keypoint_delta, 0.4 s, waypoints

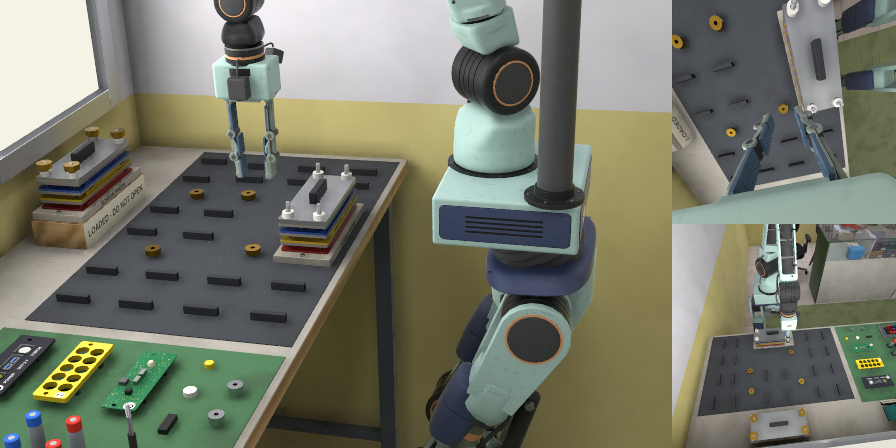R -165 618 1625, 1 100 1, 96 -1 -26, 38. Base. Camera 776, -2 41 91, 100 5 0

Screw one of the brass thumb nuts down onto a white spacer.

R485579478499499500499499500 B500500500
